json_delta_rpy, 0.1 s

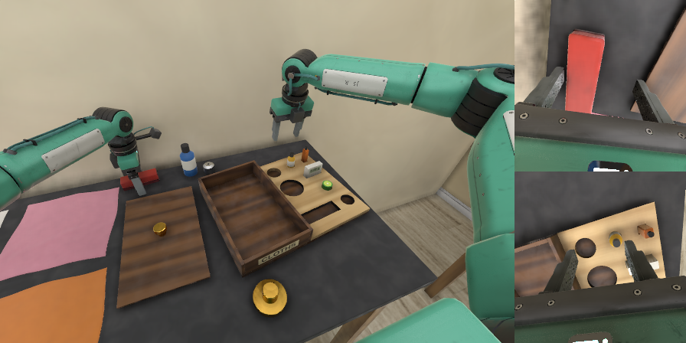R 690 -329 149, 18 1 -98, 1 -100 -1, 62. L 771 131 28, 1 -1 -100, -100 -9 -1, 92. Base. Head -20 40. Camera 136 -31 528, 71 -26 -65, -35 -94 0

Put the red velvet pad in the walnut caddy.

{"left": {"grip": 0.79}}
